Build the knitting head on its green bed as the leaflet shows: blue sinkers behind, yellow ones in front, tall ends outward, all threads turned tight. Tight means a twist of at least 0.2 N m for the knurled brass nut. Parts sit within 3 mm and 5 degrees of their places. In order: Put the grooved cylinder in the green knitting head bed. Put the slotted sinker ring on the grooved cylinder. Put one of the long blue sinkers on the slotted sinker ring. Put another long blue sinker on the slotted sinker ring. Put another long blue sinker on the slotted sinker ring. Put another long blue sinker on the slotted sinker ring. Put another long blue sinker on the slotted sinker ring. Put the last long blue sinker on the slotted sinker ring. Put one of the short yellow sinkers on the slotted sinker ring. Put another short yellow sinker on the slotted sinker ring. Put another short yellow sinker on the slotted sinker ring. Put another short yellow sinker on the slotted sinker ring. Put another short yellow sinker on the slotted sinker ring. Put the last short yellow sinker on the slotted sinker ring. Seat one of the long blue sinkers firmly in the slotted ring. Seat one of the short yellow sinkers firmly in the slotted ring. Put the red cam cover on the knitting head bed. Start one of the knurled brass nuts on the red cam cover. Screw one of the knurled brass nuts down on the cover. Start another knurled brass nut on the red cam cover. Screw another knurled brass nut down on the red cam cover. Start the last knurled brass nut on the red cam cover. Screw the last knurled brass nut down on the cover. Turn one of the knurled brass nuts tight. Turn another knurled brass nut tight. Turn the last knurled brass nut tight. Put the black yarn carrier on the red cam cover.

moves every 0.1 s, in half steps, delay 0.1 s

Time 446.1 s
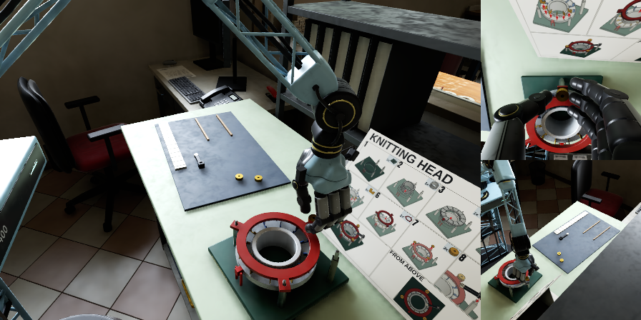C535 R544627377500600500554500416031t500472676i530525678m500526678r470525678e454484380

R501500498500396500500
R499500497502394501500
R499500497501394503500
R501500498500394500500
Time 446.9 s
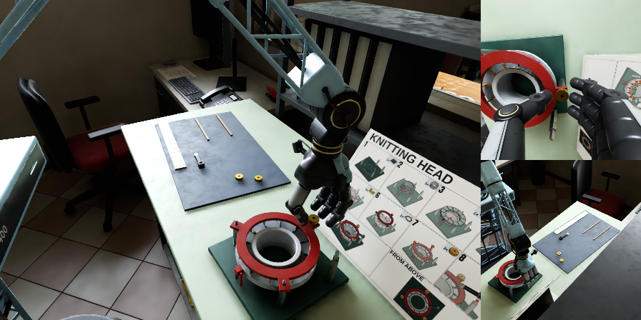C535 R545626377500600500588500548030t500472676i530525678m500525678r470525678e458482360

R502500501500394500500
R501500498500394500500
R501500498500394500500
R502500501500396500500
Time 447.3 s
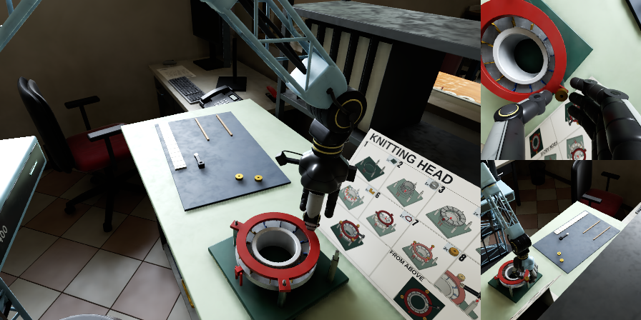C535 R545627377501600500532500595030t500472676i530525678m500525678r470525678e460483350

R502500501500396500500
R502500501500398500500
R500500500499398502500
R499502502499400502500
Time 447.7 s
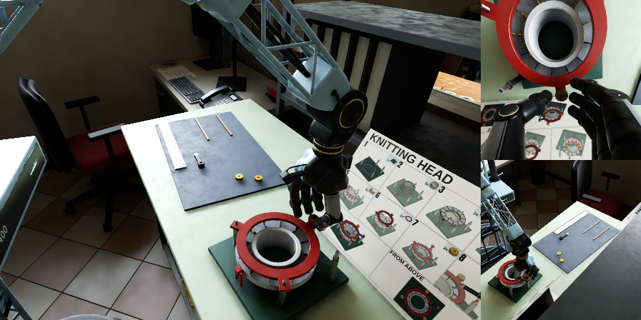C535 R545626377501600500459500591030t500472676i530525678m500525678r470525678e461485340

R501502503500400500500
R501502503500400500500
R499504502502398501500
R499504502502398501500
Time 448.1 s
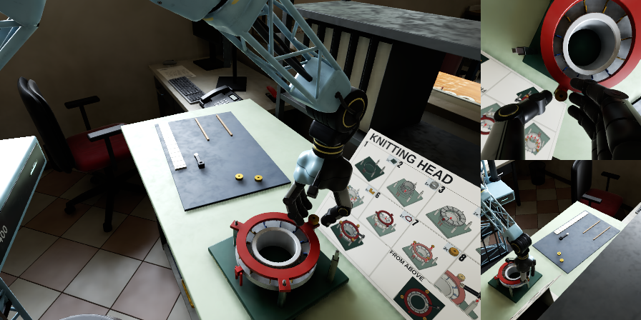C535 R545627377500600500409501542030t500472676i530525678m500525678r470525678e464489332

R500504500500406500500
R500502500500440500500
R500500500500476500500
hold
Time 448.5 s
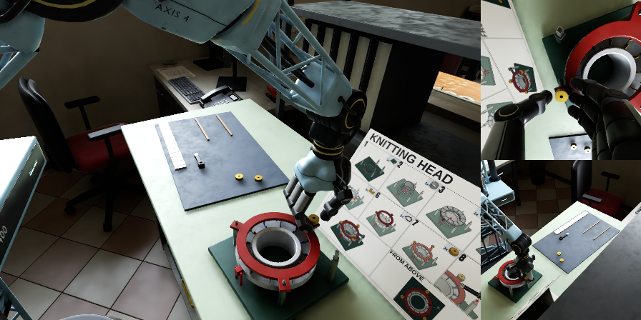C535 R545628377500600500402500480030t500472676i530525678m500525678r470525678e465494324

hold
Rt500502500i500498500m500499500r500498500
Rt500506500i500495500m500495500r500495500
hold
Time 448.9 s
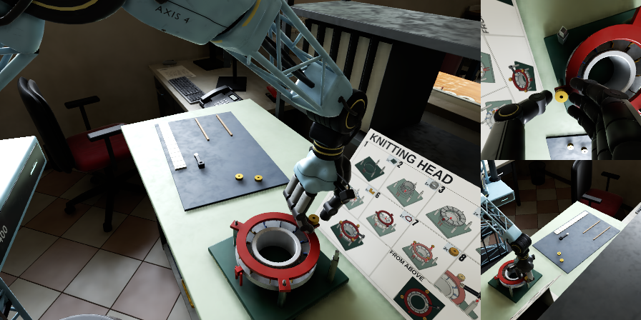C535 R545627377500600500402500480029t500473676i530524678m500525678r470525678e465494324

Rt500505500i500495500m500495500r500495500
Rt500502499i500499500m500499500r500499500
Rt500509496i500496498m500496498r500497498
R500500500500504500500t500515493i500493497m500492497r500494497
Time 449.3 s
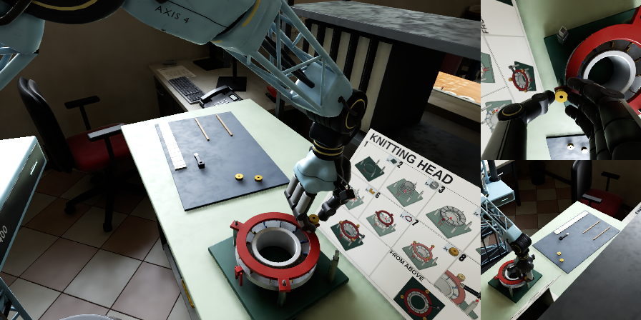C535 R545627377500600500402500480022t500477676i530520678m500522678r470520678e465494324

R500500500500528500500t500515494
R500500500500556500500t500514494i500495498m500491497r500495498
R497500501500580500500t500514494i500497499m500489496r500497499
R498498499500594500500t500514495i500497500m500488497r500497500
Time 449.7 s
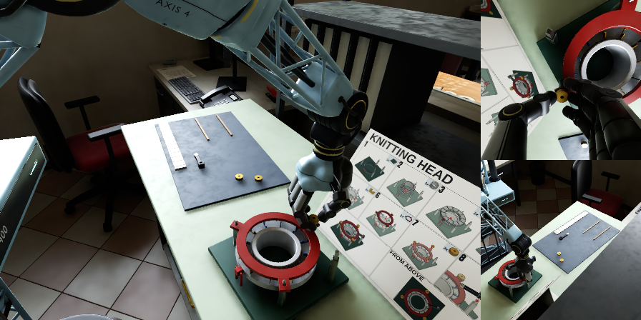C535 R546628377500600500400500505018t500481674i530513675m500522678r470514675e465493326

R498498499500602500500i500498500
R497498501500604500500t500513495
R496500500500604500500t500512496
R496500500500604500500t500510497i500501501m500488497r500501501
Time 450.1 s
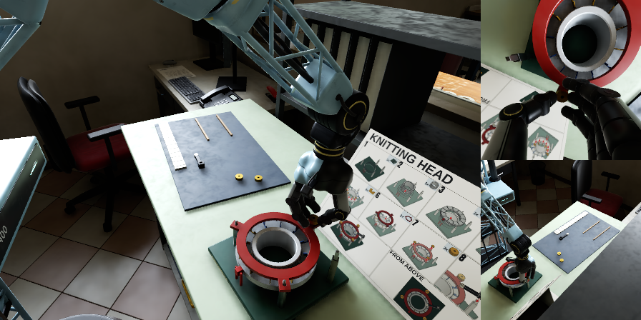C535 R546627377500600500434500575018t500481674i530511675m500523678r470512675e463487337

R497500501500602500500t500508498i500502501m500491497
R497500501500602500500t500506498r500502501
R497500501500604500500t500504499i500503501m500493498r500503501
R497500501500606500500t500502499i500504501m500494498r500504501
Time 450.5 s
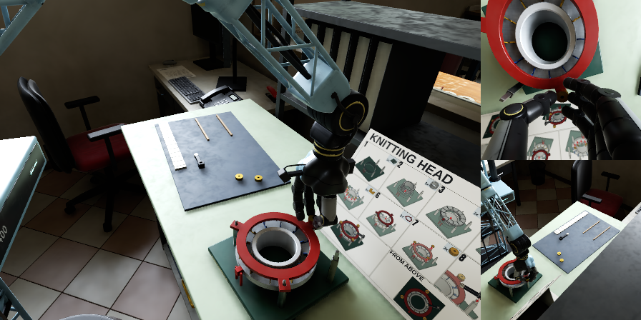C535 R545627376500600500491500600019t500481675i530512676m500523678r470513676e461485344

R497500501500606500500t500501500
R497500501500606500500i500503501m500495499r500503501
R497500501500606500500m500494498
R497500501500606500500t500505499i500499500m500493498r500499500
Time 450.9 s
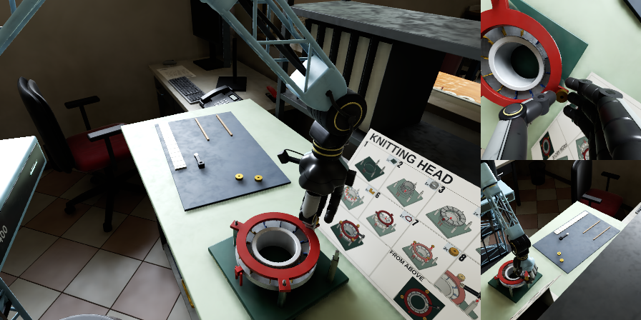C535 R545627377500600500562500578020t500479676i530516677m500522678r470517677e459483354

R497500501500606500500r500499500
R498500499500606500500t500504499i500499500
R499500502500606500500t500502499m500494498
R499500502499606502500t500501499i500501500r500501500
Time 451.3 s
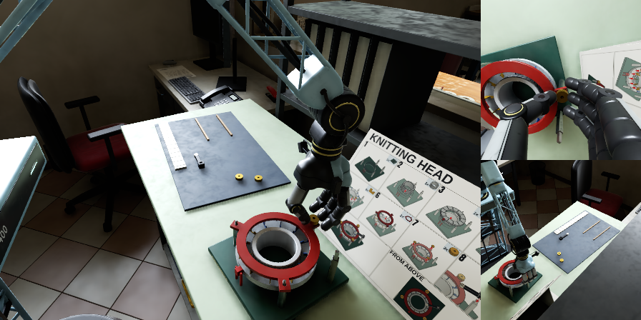C535 R544627377500600500599500514019t500480676i530515677m500523678r470516677e457482364

R499500502499606502500t500501500m500495499
R498500499500606500500t500501500i500502501r500502501
R497500501500606500500i500501500m500494498r500501500
R499500502500606500500t500502499
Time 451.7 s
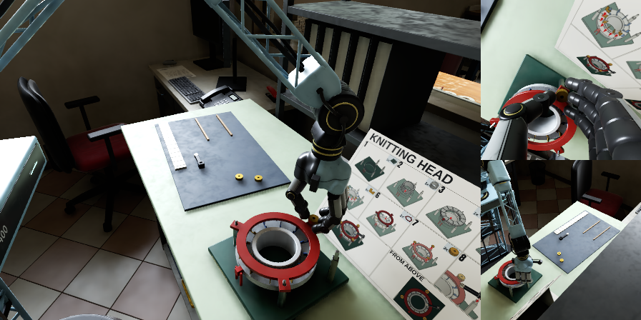C535 R544627377500600501582500443020t500479676i530517678m500523679r470518678e456483374

R501502503500606500500m500495498
R499500502498604499500t500501499
R499500502497602501500t500503499i500499500m500493498r500499500
R501500503499602502500t500505499i500498500r500498500
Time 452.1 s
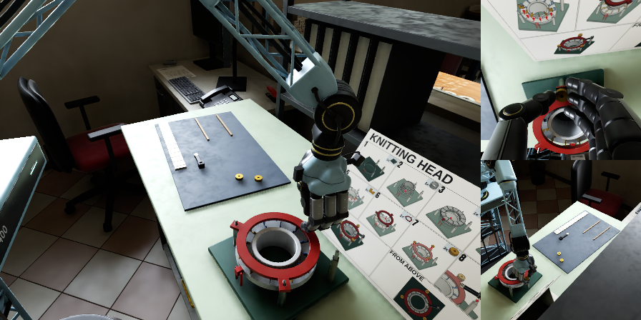C535 R545627377500600500521500402020t500479676i530517677m500522678r470518677e454485383

R502500501500602500500t500507498m500492498
R500500500500602500500
R500500500500600500500t500504499m500493499
R500500500500600500500t500503499i500501500m500494498r500501500
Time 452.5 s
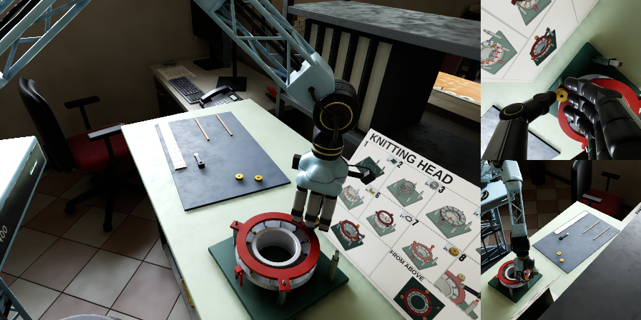C535 R545627378500600501443501418019t500480676i530515677m500522678r470516677e452490395

R500500500500598500500t500501499
R500502500499598502500m500495498r500502500
R501502498499598502500t500502499i500501500m500496499e494532549
R501500498500594500500t500504499m500495499
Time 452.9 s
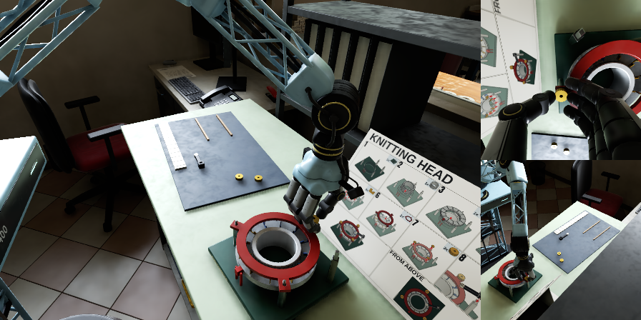C535 R545627377500600501406500465020t500478676i530516677m500521678r470517677e451493401

R500500500498562499500t500507498i500499500m500494498r500498500
R500500500500526500500t500509498i500498500m500493498
Rt500508498
Rt500507498m500494498
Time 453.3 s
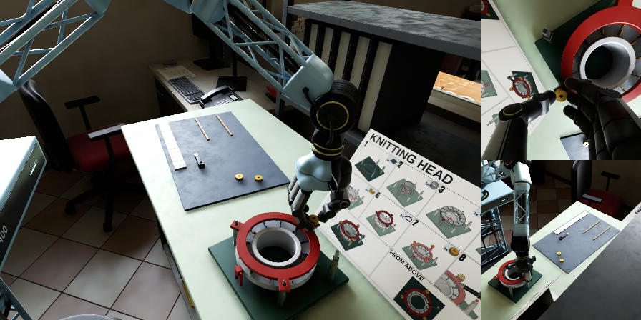C535 R545627377500600501400500502019t500479676i530515677m500521678r470516677e450497408

Rt500504499m500495499
R498500499500498500500t500502499m500498499
R498500499500492500500t500499500i500501500m500500499r500501500
R498498499500470500500i500502500m500501500
R500496500500446500500t500499500r500502500
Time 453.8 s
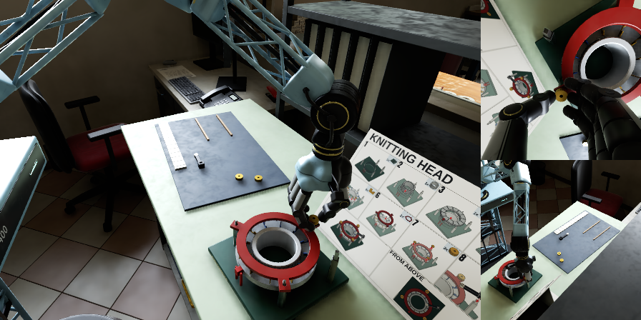C535 R545627377500600501400500499021t500478676i530514677m500522678r470516677e450497407

R500496500500424500500i500502500m500502500r500502500
R497496501500410500500t500497500i500503500m500503500r500504500
R497496501500402500500t500494499i500508500m500505499r500507500
R497498501500400500500m500504500r500507501
